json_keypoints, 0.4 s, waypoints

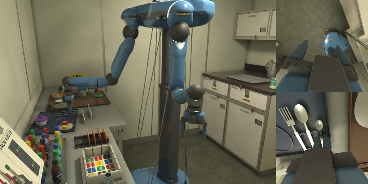R 471 -470 899, 0 0 -100, -50 -87 0, 11. L 246 453 960, 0 0 -100, 34 -94 0, 94. Base. Camera 1083 988 1445, -64 -72 -26, -75 67 -1
{"right": {"points": [471.3, -469.8, 1018.7, 479.1, -456.6, 898.7, 463.6, -483.7, 898.8]}, "left": {"points": [246.5, 453.2, 1080.2, 265.9, 399.5, 960.3, 226.9, 506.6, 960.2]}, "base": [0.0, 0.0, 0.000]}

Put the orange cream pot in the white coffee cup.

{"right": {"points": [471.2, -470.2, 1023.2, 482.7, -450.6, 903.2, 459.8, -490.6, 903.3]}, "left": {"points": [246.4, 453.0, 1080.3, 265.8, 399.3, 960.3, 226.8, 506.4, 960.2]}, "base": [0.0, -0.2, 0.000]}
